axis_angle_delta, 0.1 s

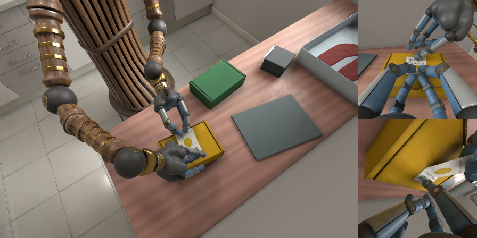R 823 -423 882, 37 52 -77, 35 69 63, 0, tips 0 26 161, 28 1 189, -1 35 190, -32 3 190. L 718 -352 891, 82 -48 -31, -17 -72 67, 12, tips 0 17 179, 17 0 179, 2 -15 178, -16 0 178. Base. Camera 925 -576 1575, -32 34 -89, 82 57 -8

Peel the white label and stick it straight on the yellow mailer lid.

right position: 0.1 0.0 -0.5; rotation: -0.96 -0.29 -0.01 0.8; thumb: 0.0 0.0 0.0; index: 0.3 -1.2 0.1; middle: 0.0 -0.3 -0.1; ring: 0.0 0.0 0.0
left position: 0.0 0.0 0.0; rotation: 0.44 -0.26 0.86 0.1; gripper: 0.9; thumb: 0.0 0.0 0.0; index: 0.0 0.0 0.0; middle: 0.0 0.3 -0.2; ring: 0.0 0.0 0.0
base: 0.0 0.0 0.0
